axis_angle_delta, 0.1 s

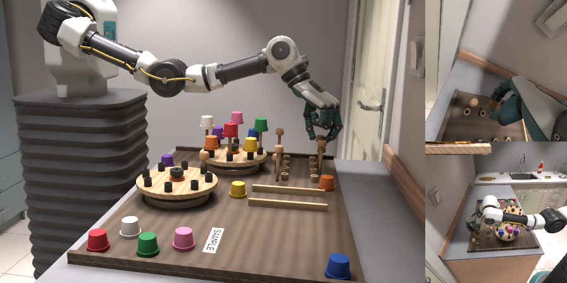R 720 -236 94, 0 0 -100, 94 -35 0, 21, tips 15 29 125, 23 64 126, 7 65 125, -10 40 66, -21 39 59. Base. Camera 664 -1267 350, -19 95 -26, 98 20 0

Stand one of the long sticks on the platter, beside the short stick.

position: 0.0 0.0 -0.1; gripper: 1.2; thumb: 0.0 0.3 0.0; index: 0.0 -0.6 0.0; middle: 0.0 -0.5 0.0; ring: 0.0 0.0 0.0; little: 0.0 0.0 0.0
base: 0.0 0.0 0.0
